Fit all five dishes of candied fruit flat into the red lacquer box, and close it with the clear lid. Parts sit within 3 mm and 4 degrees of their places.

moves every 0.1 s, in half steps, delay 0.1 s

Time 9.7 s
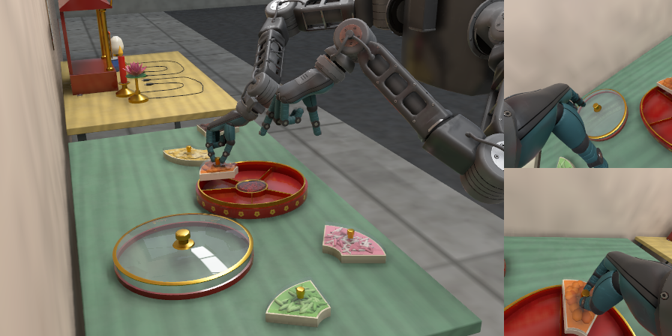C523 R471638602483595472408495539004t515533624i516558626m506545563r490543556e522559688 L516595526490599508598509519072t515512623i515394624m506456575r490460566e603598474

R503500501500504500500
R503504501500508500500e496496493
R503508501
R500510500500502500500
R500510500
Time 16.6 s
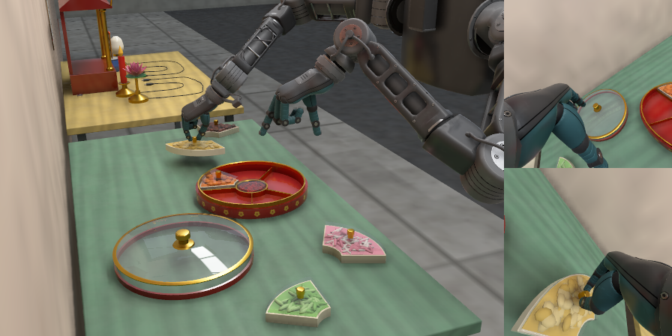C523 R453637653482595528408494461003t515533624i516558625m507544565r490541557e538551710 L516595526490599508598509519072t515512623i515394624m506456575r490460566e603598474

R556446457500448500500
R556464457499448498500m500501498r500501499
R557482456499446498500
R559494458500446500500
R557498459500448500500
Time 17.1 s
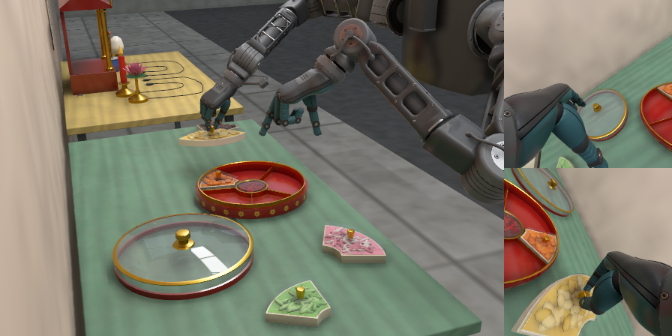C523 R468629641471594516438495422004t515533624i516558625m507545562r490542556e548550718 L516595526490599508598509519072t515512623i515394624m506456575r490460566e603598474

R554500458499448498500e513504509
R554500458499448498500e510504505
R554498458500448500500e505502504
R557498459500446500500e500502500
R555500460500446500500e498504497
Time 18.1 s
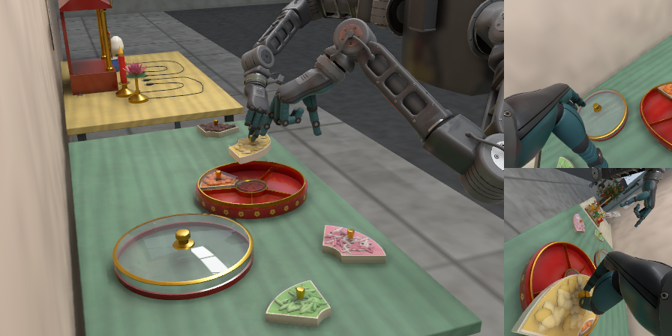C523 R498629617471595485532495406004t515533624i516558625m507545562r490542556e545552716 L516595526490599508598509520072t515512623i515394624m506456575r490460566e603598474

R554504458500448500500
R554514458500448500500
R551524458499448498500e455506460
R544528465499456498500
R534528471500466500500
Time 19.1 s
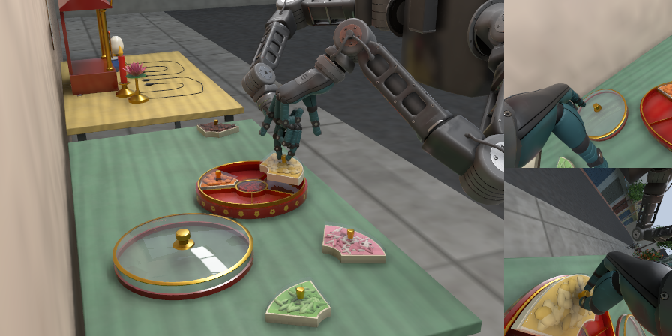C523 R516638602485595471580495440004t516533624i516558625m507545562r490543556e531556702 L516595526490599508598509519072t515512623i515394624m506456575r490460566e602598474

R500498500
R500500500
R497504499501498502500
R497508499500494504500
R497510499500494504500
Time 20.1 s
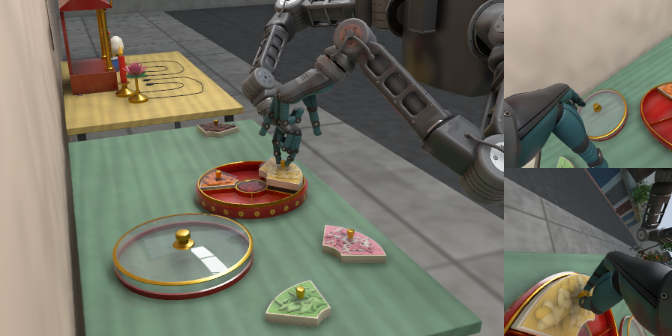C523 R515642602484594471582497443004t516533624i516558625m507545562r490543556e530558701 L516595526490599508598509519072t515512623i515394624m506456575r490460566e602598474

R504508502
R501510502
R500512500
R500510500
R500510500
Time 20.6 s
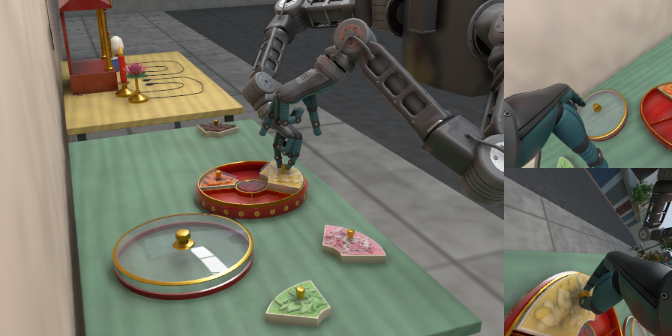C523 R516645602484594471582497443004t516533624i516558625m507545562r490543556e530559700 L516595526490599508598509519072t515512623i515394624m506456575r490460566e602598474

R500510500
R500510500
R498510501
R498510501e496498493
hold
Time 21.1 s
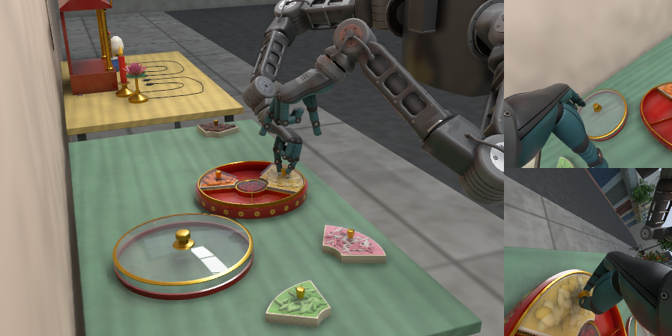C523 R516648602484594471582497443004t515533624i516558625m507545562r490543556e529560699 L516595526490599508598509519072t515512623i515394624m506456575r490460566e602598474

hold
hold
hold
Rt501510497i502490497 L505504490497500507500t500494502i500506502
Rt500503499i500497499 L512508478491500513500t500488502i500511502
R502498499t500499500i500501500 L524518456487498518500t500489501i500512501
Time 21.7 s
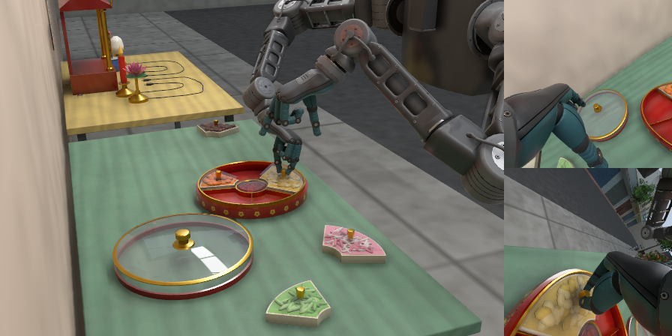C523 R516648602484594471582497443004t516533624i516559626m507545562r490543556e529559699 L517596525486599506597512519067t515509624i515398625m506456575r490460566e607598472

R500494500t500497500i499503500 L532524439485498521500t500489500i500511500
R501490497t500495500i499506500m500500501 L540532422483498522500t500491499i500510499
R502482499t500489500i500512499m500500502r500498504 L544536413483498518500t500490500i500511500
R500464500504500502500t500492500i500510500m500499507r500497506 L543536408487500509500t500489500i500512500
R499450498505502504500t500496500i500505500m500499504r500497507 L542534409489500502500t500489500i500512500e605392459
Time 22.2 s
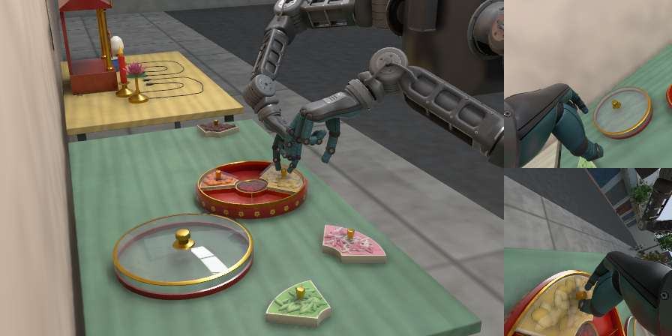C523 R516645602484594472582497443018t515524624i515568625m507545564r490542558e530557700 L526604505469595492593532518039t515491625i515418625m506456575r490460566e639587460

R501450490508502505500m500499507r500499506 L535532418492498498500t500490500i500505500e578384467
R508458483510500505500m499500506 L531528430493498497500t500492500i500505500
R509464477509500506500 L527524438495498496500t500494499i500510499m500500499r500500499
R513472468505500504500 L524522444495500496500t500497500i500503500r501500500e502330485
R518480458502500503500m500500501e477482467 L523520447t501489498i501511498m500500499r500500499e492348498
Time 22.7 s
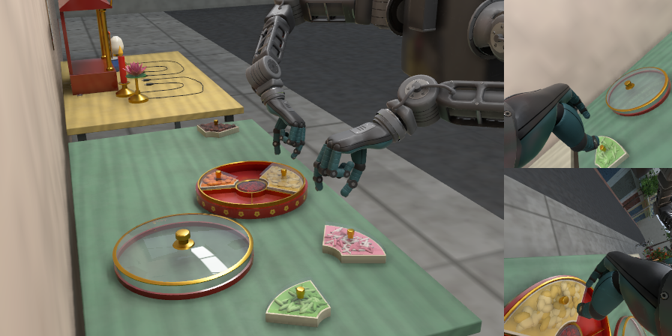C523 R517633598478595479581506442020t515522624i515571626m506543573r490540565e528551698 L535612484471595485593531517019t515478624i515432625m506457574r490460566e651549454

R519484452502500503500 L524518444497500495500t500501500i500497500m500500501r500500501e494394509
R526490436498500501500 L526520443495498496500m500500501e502434511
R537496412494498499500 L527524442496498498500t499505501i499494501
R542498395493496497500 L523518450496500498500
R543500389492496495500e463508405 L515512464496500500500
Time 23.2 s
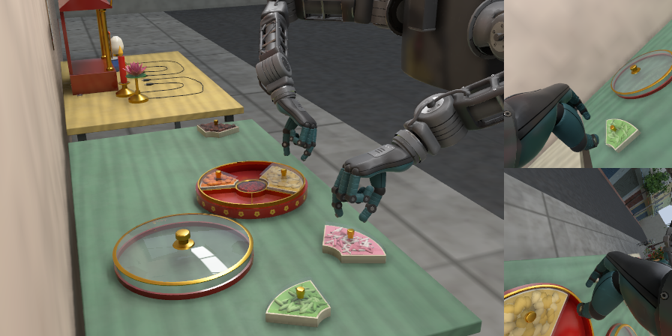C523 R525630579478595477582506443020t515522624i515571626m506543574r490540565e519550681 L542617469474595482594529516020t515478624i515429625m506457575r490460566e652531456

R543500392491498494500e470506401 L506506484
R544500394493498493500e478510402 L502502496
R544500391494498494500e485516398
R543504389496496493500e492520391
R542512390504496491500
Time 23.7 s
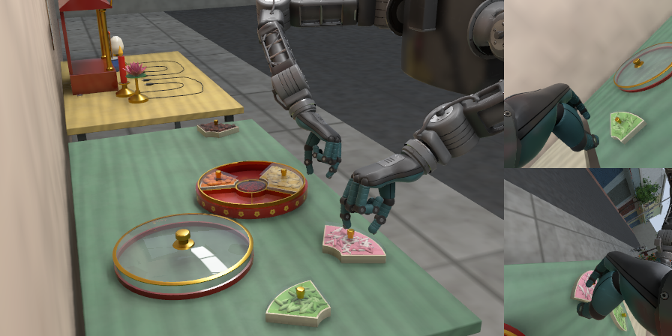C523 R537630549484594472584498445020t515522624i515571626m506543574r490540565e513553652 L543618465473594480594530516020t515478625i515429625m506457575r490460567e652531456

R542524390514498489500
R539532397525498487500
R531538411531498485500e539532368
R521534437530500488500e542532395
R512526459523500492500e537538429
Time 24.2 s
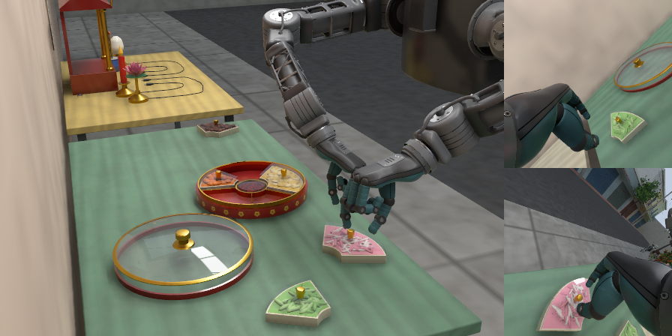C523 R547638522497600491585498447020t515522624i515571626m506543574r490540565e521563619 L543618465473594480594530516020t515478625i515429625m506457575r490460567e652531456

R506516480514500496500e524528463
hold
hold
hold
R500500500500500500500
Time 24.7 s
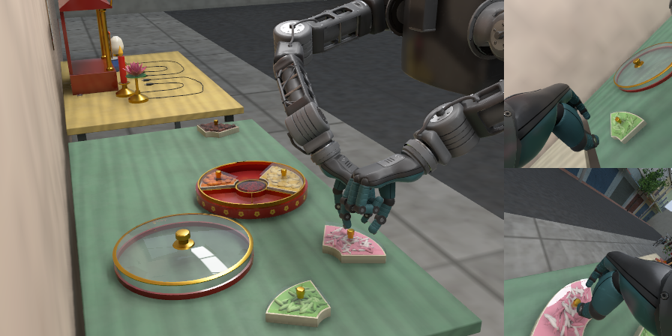C523 R548641519500600500584500446020t515522624i515571626m506543574r490540565e524566614 L543618465473594480594530516020t515478625i515429625m506457575r490460567e652531456

R499504498t500505500i500495500
R494516499e505522504
R491528501i500494500e509542506
R494536502t500504500i500494500e511542502
R497534499t500504500i500494500e513538501
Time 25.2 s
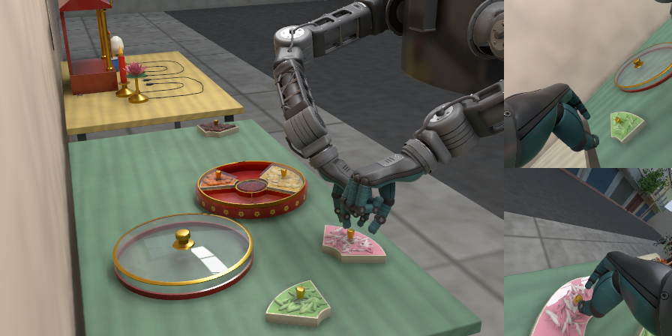C523 R547646519500600500584500446013t515527624i515566626m506543574r490540565e525573614 L543618465473594480594530516020t515478625i515429625m506457575r490460567e652531456

R499526498i500494500e511532502
R500518500t500504500i501494500e508522502
Rt499504500i500499499
Rt500504500
Rt500503499i501493498
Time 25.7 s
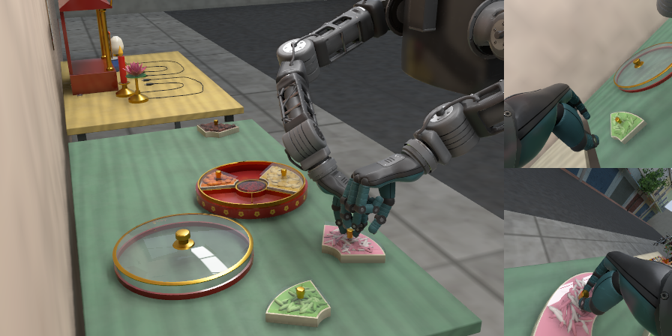C523 R547651519500600500584500446005t515532625i516560626m506543574r490540565e527578614 L543618465473594480594530516020t515478625i515429625m506457575r490460567e652531456

Rt501508497i502487497m500500497r500501498
Rt501513496i503483495r500500497
Rt501514496m500500497r500500497
Rt501515495m500500497r500500497
Rm500500497r500500497
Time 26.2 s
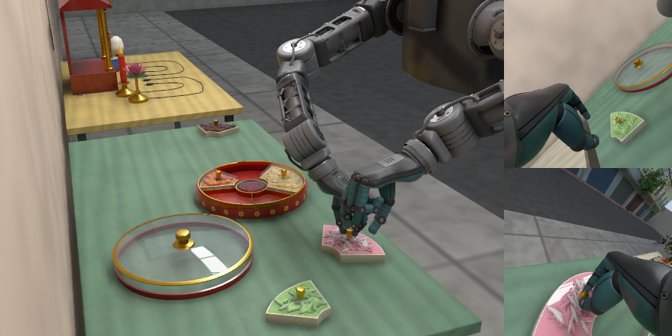C523 R547651519500600500584500446003t515532624i517557625m506544571r490540562e527578614 L543618465473594480594530516020t515478625i515429625m506457575r490460567e652531456

R498498501500502500500m500500497r500500497 L498500501500498500500
R495484503500506500500e494504516 L493502500502494499500
R489466509500514500500t502514496m500500497r500501497e485502529 L487506499506488498500
R479448518500526500500 L476508499512476500500
R468438525500534500500m500500497 L467510500514466500500
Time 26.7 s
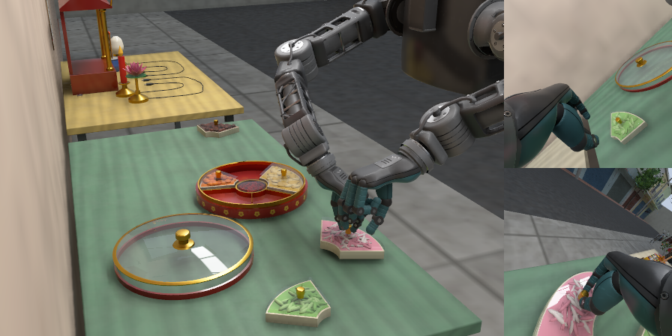C523 R545646520500600500580500440003t515532624i517557626m506544566r490541558e524577621 L541619465475595481593529523020t515478625i515429625m506457575r490460567e651538455

R467450526502536499500m500501497r500501499 L466514498513462499500
R470466527502536499500 L471514495512462497500e492668510
R471478526499538498500 L469514496514462496500e471652521
R463486528499544498500r500501499 L458514498514456496500e443642529
R458496534500550500500 L454520499516450495500e420630539
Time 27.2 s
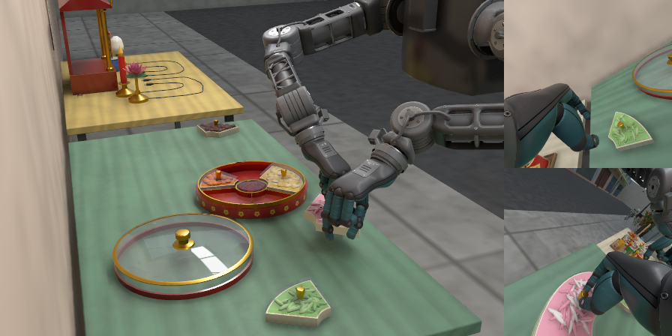C523 R537635527500600500554500416004t515532624i517557626m506545563r490542556e517569635 L533623465484598488579521558020t515478625i515429625m506457575r490460567e645579458

R455500538500552500500 L452522500516448495500
R457500537502552499500e487466551 L452528500515446493500
R458500534502552499500e491470541 L454538499512446492500
R457498532500552500500e495482544 L454548499511450491500
R458498534500552500500e498494542 L461554499508456490500
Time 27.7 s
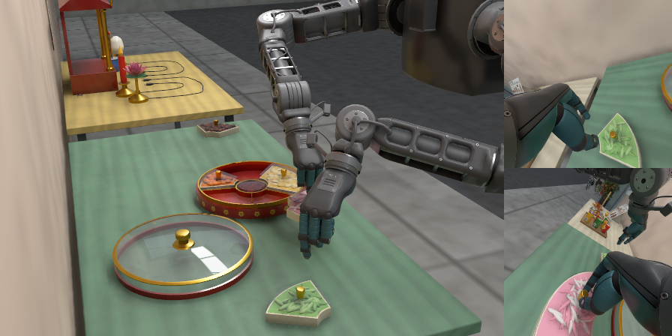C523 R524635537500600500507500400004t515532624i517557626m506545563r490543556e514562649 L520631466494600497542505590020t515478625i515429625m506457575r490460567e619601471

R457500537502554499500e500502538 L471550499505466492500
R458502534500554500500 L482538497502478496500
R458500534500552500500t503515495 L491524496501488497500
R458498534500552500500 L496512498
R456500535500552500500
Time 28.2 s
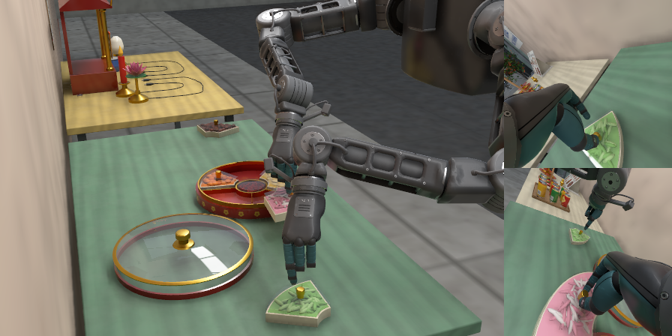C523 R513635547500600500459500409004t516532624i517557626m506545563r490543556e515565658 L514642466501600500520500598020t515478625i515429625m506457575r490460567e610605477

R458500534500552500500e504510517
R458500534502552499500e502506511
R455498534503552501500e502508503
R455498534501552502500e502508503
R458500534500552500500e503510501
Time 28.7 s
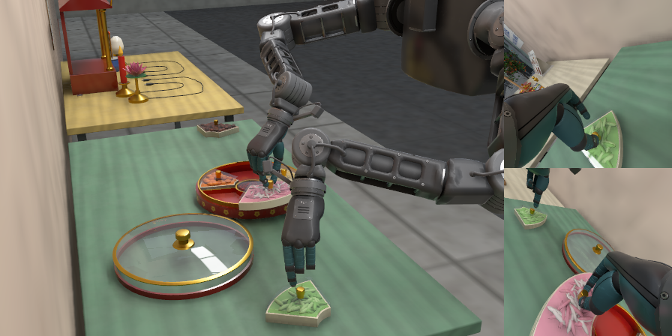C523 R501635557500600500420500440004t516532624i517557626m506545563r490543556e515568662 L514642466500600500521500598020t515478625i515429625m506457575r490460567e610605477

R459502536502552499500e502508499 L500500500500498500500
R456500535500554500500e500504493
R455498534501552502500
R456498535503552501500
R458500534502552499500
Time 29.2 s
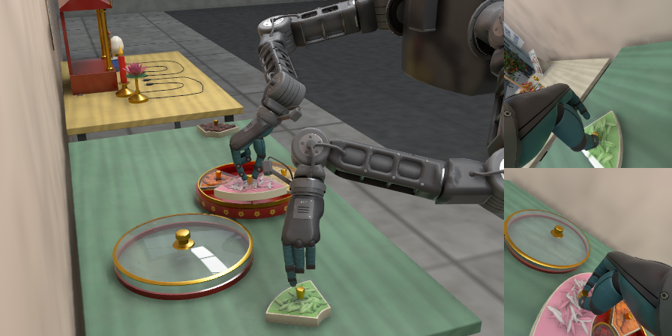C523 R489635567500600500401500485004t516532624i517557626m506545563r490543556e516570661 L514642466500600500520500598020t515478625i515429625m506457575r490460567e610605477

R456502535500552500500
R458504534501550502500
R465508527501542502500e499502484
R474510519500532500500
R481508515500522500500
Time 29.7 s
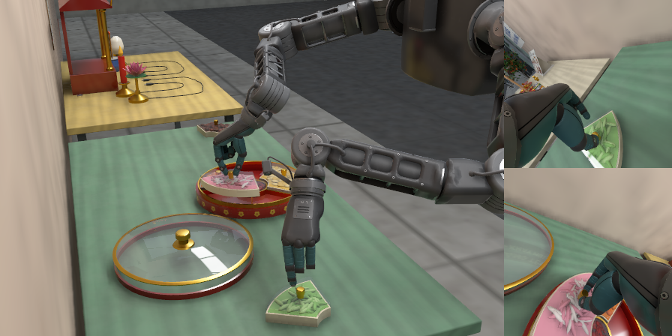C523 R479637576500600499405500530004t516532624i517557626m506545563r490543556e516572657 L514642466500600500520500598020t515478625i515429625m506457575r490460567e610605477

R489508509502512499500
R495504503
hold
hold
hold
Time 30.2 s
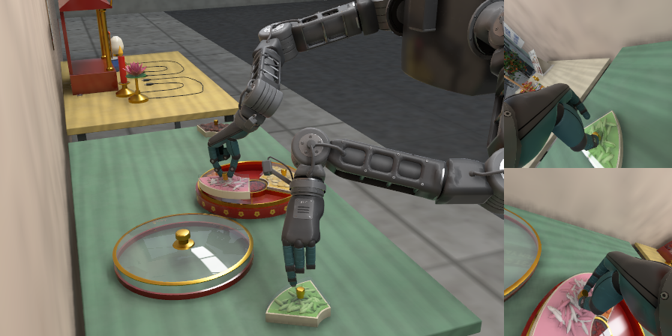C523 R477638577500600500407500537004t516532624i517557626m506545563r490543556e516573656 L514642466500600500520500598020t515478625i515429625m506457575r490460567e610605477

R501500502501502502500
R505502504
R506504506501502502500
R503506505
R501508502
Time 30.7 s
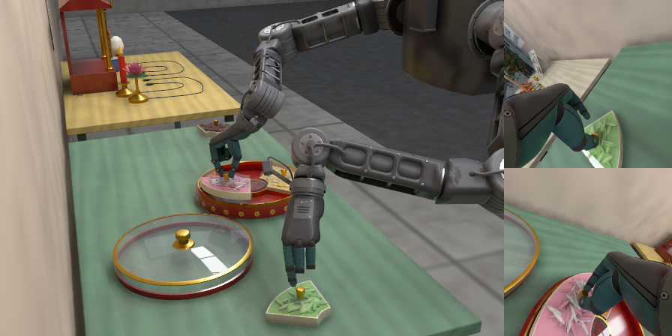C523 R477639578499600501408499539004t516532624i517557626m506545563r490543556e516573657 L514642466500600500520500598020t515478625i515429625m506457575r490460567e610605477

R500510500
R500510500
R499510498
R498510497
R498510497
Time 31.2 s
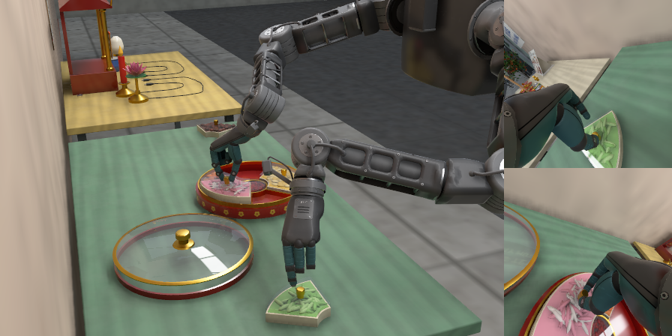C523 R477642578499600501408499539004t516532624i517557626m506545563r490543556e517575656 L514642466500600500520500598020t515478625i515429625m506457575r490460567e610605477

R499510498
R499510498
R497510499
R498510501
R500510500
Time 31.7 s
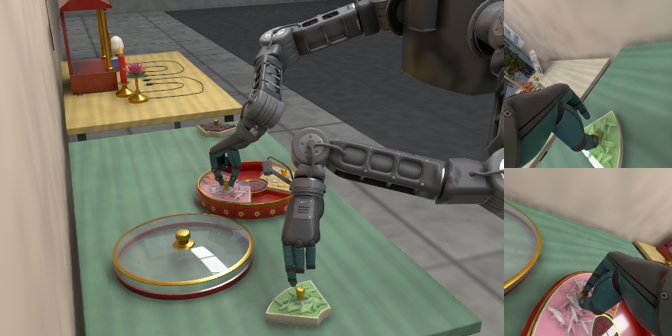C523 R477645578499600501408499539004t516532624i517557626m506545563r490543556e517576655 L514642466500600500520500598020t515478625i515429625m506457575r490460567e610605477

R500510500
R500510500
R500510500
R500506500
R500502500i501487495
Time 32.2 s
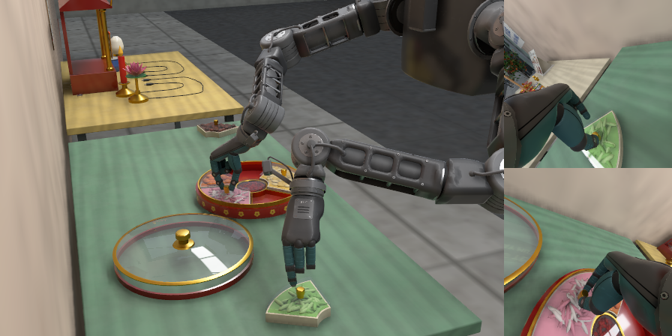C523 R477648578499600501408499539004t516532624i516557625m506545563r490543556e518578655 L514642466500600500520500598020t515478625i515429625m506457575r490460567e610605478

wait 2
R500500500t502512496i502489496 L505506497t500495500i500504500
R500498500t501505499i501495499 L513514494t500494500i500505500
R500496500t500499500i500501500 L513526494t500494500i500505500
R500490500t500497500i499503500 L510534496t500495500i500505500
R500476500t500496500i499504500 L504538500t500495500i500505500
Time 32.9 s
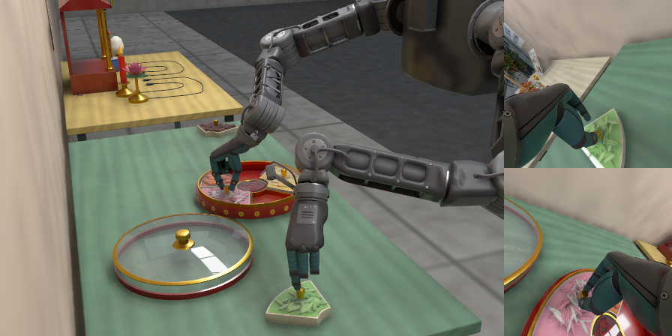C523 R477647578499600501408499539006t516531624i516558626m506545563r490543556e518577655 L516646465500600500520500598011t515471625i515434626m506457575r490460567e612606477

R500462500t500486500i499516500m500498503r500499504e494478509 L502536499t500496500i500506500
R498452501t499490500i499514500m500497505r500499505e492472510 L502530499t500498500i500506500
R499450503500500500500t499494500m500499507r500499505 L504532500t501500500i500506500
R501456502m500500506r500499505 L501512502t501497499i501504499r500500499
R500464500m500501506r500499505 Lt501490497i501507497m500500498r500500498
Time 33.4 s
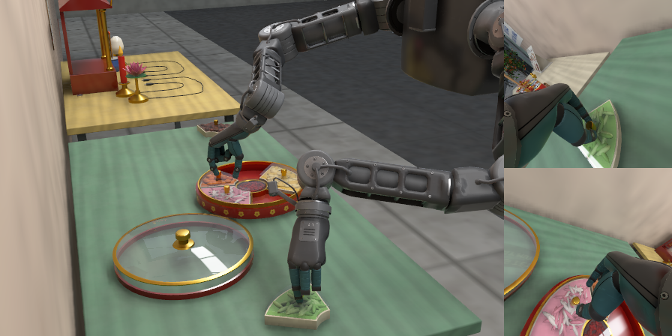C523 R477636578499600500408499539024t515519624i515574626m506542569r490542561e516572657 L517652464500600500519500598006t514470625i516442626m506457575r490460567e613607478

R501478502m500500502r500499504 Lt502483495i502511495m500500497r500500497
R501488502m500501502 Li502512495m500500497r500500497
L502512503m500500497r500500497
Lm500500497r500500497
Lm500500497r500500497
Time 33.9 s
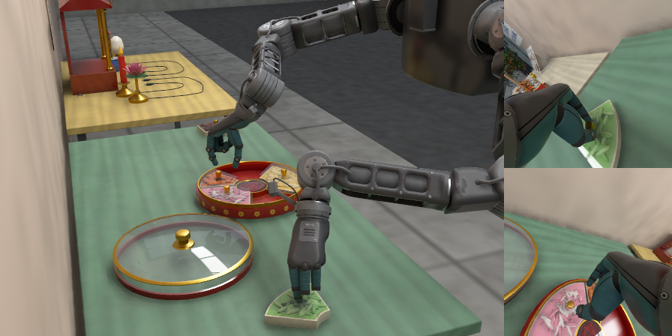C523 R477632578499600500408499539025t515519624i515574626m506543573r490540566e516571657 L517652464500600500520500598003t514467624i516442625m506456571r490460562e613607479

Rm500500501
Lm500500497r500499497
hold
R502500503 Lm500500497r500499497
hold
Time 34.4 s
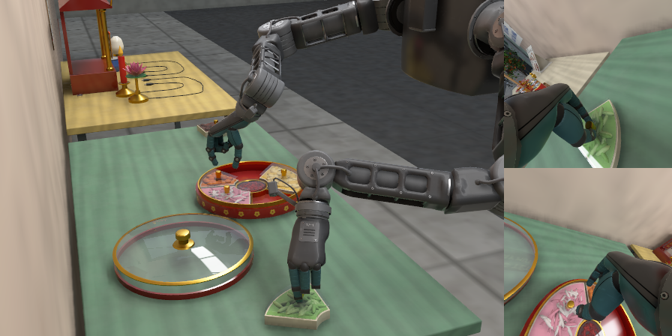C523 R477632578499600500408499539025t515519624i515574626m506543574r490540566e516571657 L517652464500600500520500598004t514467624i516442625m507456566r490458557e613607479

Lt503486496m500500497r500499499
hold
hold
R500498514495502508500t500503499i501496499 L501496509500506500500m500499499r500499499
R499496532491504515500t500508499i501491499m500500498r500500499 L500478519500514500500
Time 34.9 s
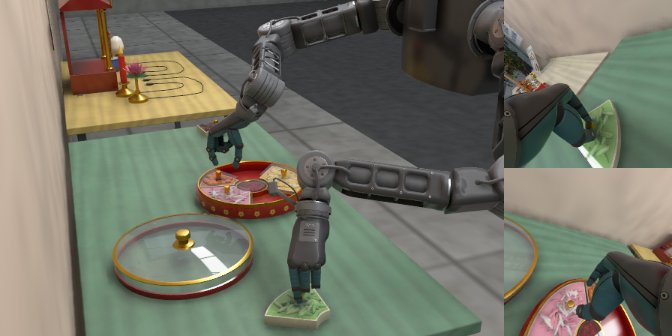C523 R477631579496600499408497539023t515520624i515573625m506543574r490540566e516571659 L517652465500600500521500598003t515467624i516441625m507456563r490457556e614607478

R500498559486506523500t500502500i500497500m499500500r500500501 L498452530500526500500
R497500580483510530500t500506499i500494499m500500499r500500499e519498590 L494438539500536500500e513476475
R494502599483514530500t500498500i500503500m500500501r500500501e526496597 L493442549500546500500
R491500608487516525500e533494596 L494458558500552500500
R489502614495516518500t500497501e537492591 L496478560500554500500
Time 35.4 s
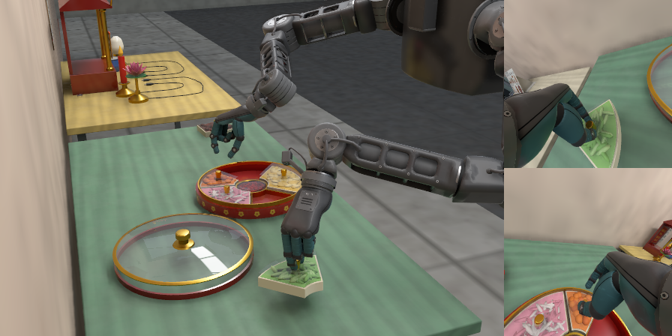C523 R475631601471595488415481550018t515524624i516570625m506543574r490540566e522570682 L516639476500600500555500584004t515467624i516441625m507455563r490457555e617603473

R489502614501516509500e537486581 L494492558500554500500
R488500612504516502500e538480575 L494498558500554500500
R486500611503516501500 L493500559500554500500
R484502612504516500500 L493500559500554500500
R486502611504516500500 L494500558502554499500
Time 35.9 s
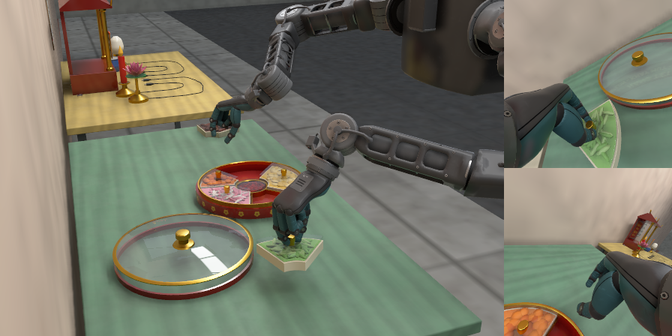C523 R472631633466594495424476561020t515522624i516571625m506543574r490540566e533566703 L514638493500600499589500546004t515467624i516441625m507455563r490457555e621600470

R486500611506516501500 L494500558502554499500
R487500613506516501500e546476549 L494498558500552500500
R487500613503516501500e544472543 L493500559500552500500
R486498611503518501500e549480543 L493500559500554500500
R486500611504516500500e548484538 L493500559500554500500
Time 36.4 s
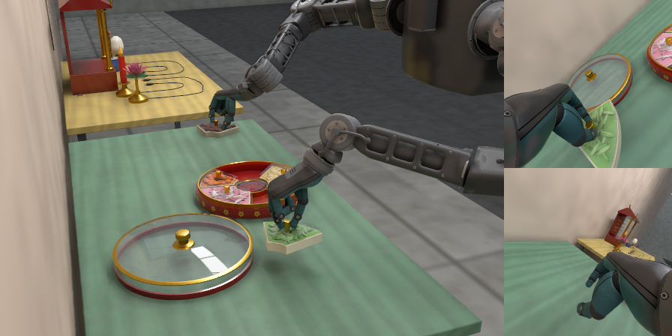C523 R468631664466594503435474571020t515523624i516571625m506543574r490540566e547560716 L513638509500600499600500496004t515467624i516441625m507455563r490457555e619598469

R487502610504516500500e545484533 L494500558502554499500
R486500611503516501500e542484528 L494500558502554499500
R487500613503516501500 L493498559500554500500
R485502614503516501500 L494498558500554500500
R485506614500516500500 L494500558502554499500
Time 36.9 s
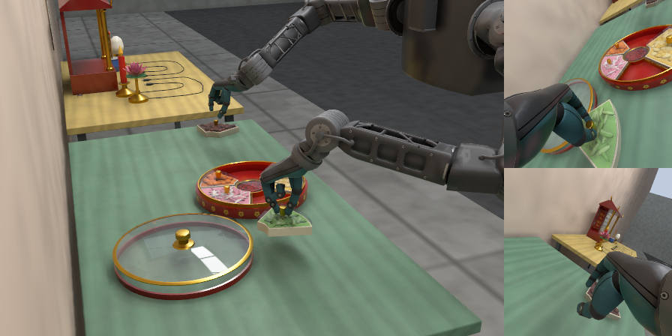C523 R465631695467594511446472579020t515523624i516571625m506543574r490540566e558556724 L511638525500600499585500448004t515467624i516441625m507455563r490457555e611597471

R485518614492514498500 L493500559502554499500
R487530613482512497500 L493500559500554500500
R490536599475510497500 L494500558500554500500
R491536579471506499500 L494500558500554500500
R494530554475504502500 L493498559500554500500
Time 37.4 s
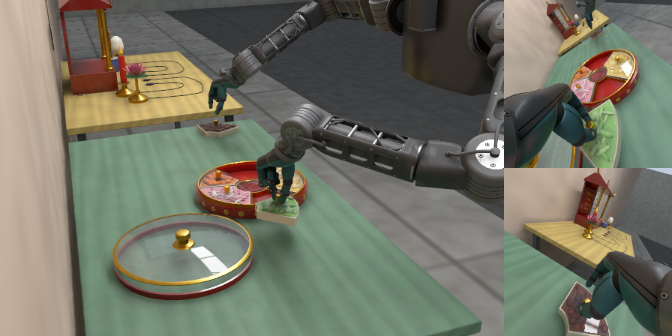C523 R462639722469595497454488588020t515523624i516571625m506543574r490540566e564553727 L510638541500600500548500412004t515467624i516441625m507455563r490457555e598598477

R497520533482502502500 L493498559500554500500
R500512514 L494500558500554500500
L494500558500554500500
L493500559500554500500
L493500559500552500500
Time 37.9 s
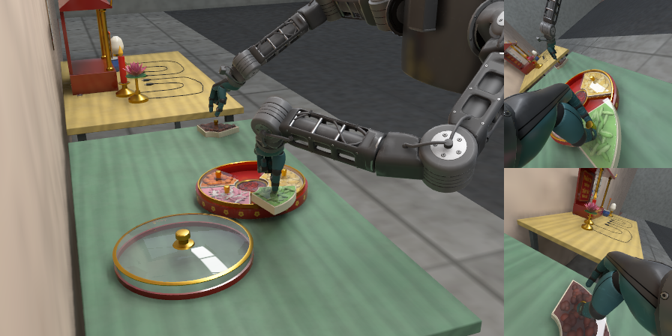C523 R462642726468594490455495589020t515523624i516571625m506543574r490540566e565553727 L508638558500600500498500400004t515467624i516441625m507455563r490457555e582597490

L494500561499552498500
L496502557499552498500
L493506549500546500500t501486496
L496512538500536500500
R500500500 L498512527500524500500
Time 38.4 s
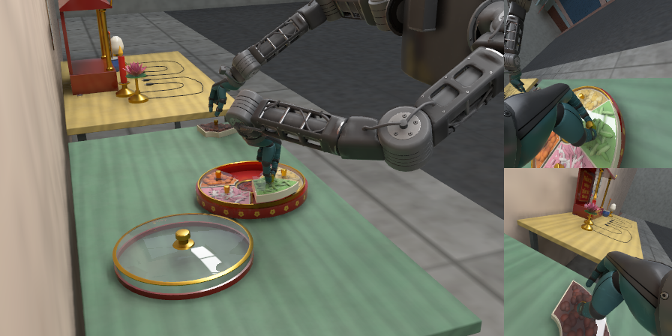C523 R462642726468594490455494589020t515523624i516571625m506543574r490540566e565553727 L507640572500600500456500410004t515467624i516441625m507455563r490457555e569593507

L499510517498514501500
L500504507498506501500
L500500500500502500500
L499500498
hold
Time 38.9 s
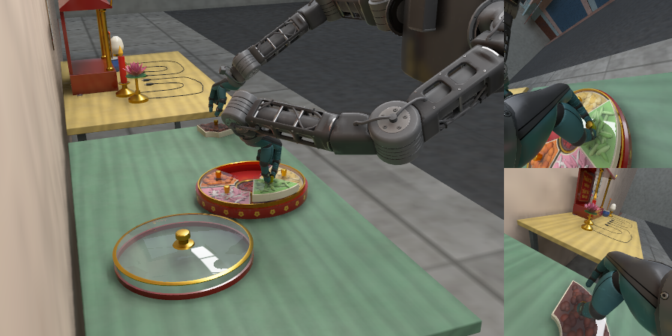C523 R462642726468594490455494589020t515523624i516571625m506543574r490540566e565553727 L507641574500600500449500414004t515467624i516441625m507455563r490457555e567592510

hold
L499504503500496500500
L498508504497492499500
L498510504497492499500
L500510500
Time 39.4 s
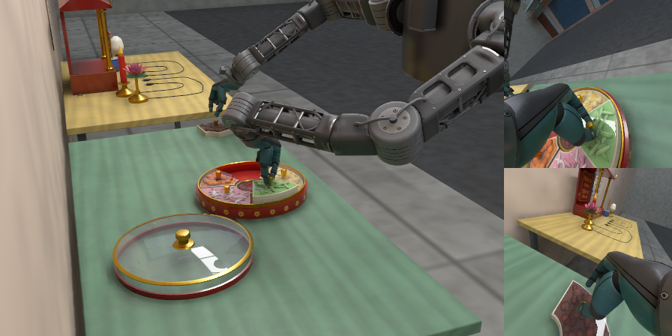C523 R462642727468594490455494589020t515523624i516571625m506543574r490540566e565553727 L506643575500600499453499412004t515467624i516441625m507455563r490457555e568593510

L502510499
L502510496
L501510497
L500510500
L500510500
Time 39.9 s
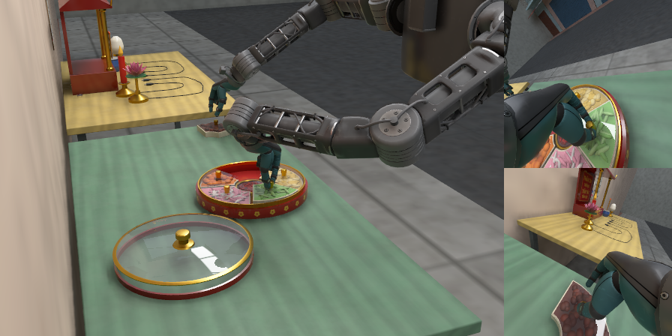C523 R462642727468594490455494589020t515523624i516571625m506543574r490540566e565553727 L507646574500600499453499411004t515466624i516441625m507455563r490457555e568594510

L500510500
L500512500
L500512500
L500510500
L500508500
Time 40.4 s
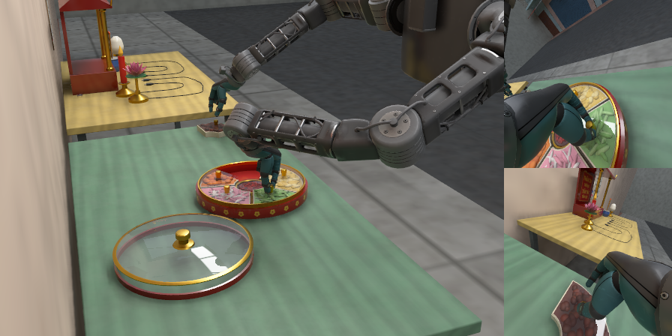C523 R462642727468594490455494589020t515523624i516571625m506543574r490540566e565553727 L507649574500600499454499411003t514466624i516441625m507455563r490457555e568595511

L500506500
hold
hold
R504514500t500506500i500497500 L500502500t501491497i501508498
R509526499 L500500500t500498499i500502499
R508532497t500505500i500497500 L500496500t500502500i500498500
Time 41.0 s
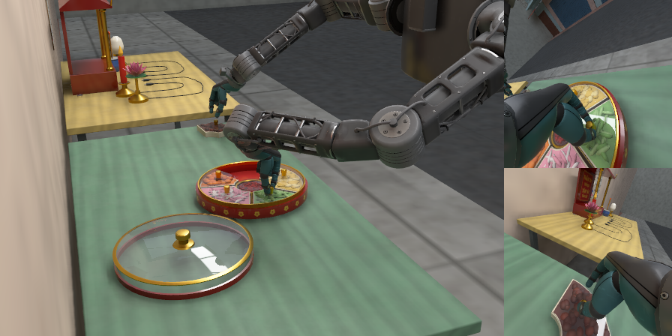C523 R462645726468594490455494589014t515527624i516569625m506543574r490540566e565554727 L507649574500600499453499411004t514467624i516441625m507455563r490457555e568595511

R504530500t500505500i500497500 L500490500t500503500i500496500
R503524501i500497500 L499476498t500506500i499494500m500500501r500501501
R500516500t500504500i500497500 L499462498t500512500i499488500m500502504r500502505
R499508498t500504500i500497500 L500452500t501510500m500501504r500502507e493482485
Rt500499500i500497500 L500448500m500501507r500502506e491480487
